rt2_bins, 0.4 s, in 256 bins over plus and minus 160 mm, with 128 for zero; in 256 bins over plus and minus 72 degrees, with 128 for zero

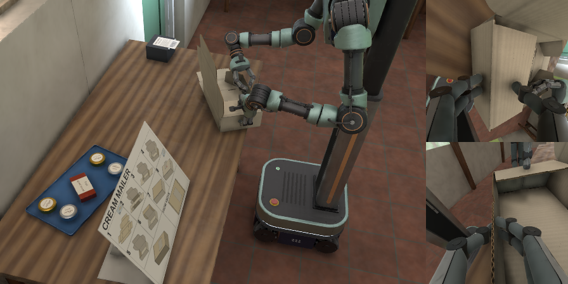R 368 -12 839, -43 75 -50, 89 43 -12, 0, tips 0 -9 144, 12 4 146, -12 7 146. L 365 186 859, 26 -53 -81, 36 -72 59, 48, tips 0 33 145, 12 -32 147, -12 -32 146. Base. Camera 292 1480 1944, 10 -71 -70, -98 -19 5

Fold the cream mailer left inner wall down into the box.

0 128 128 128 128 128 128 255 128 129 127 128 128 128 128 128 129 130 124 124 141 135 128 154 128 129 129 128 128 128 128 128 128 128 128 128
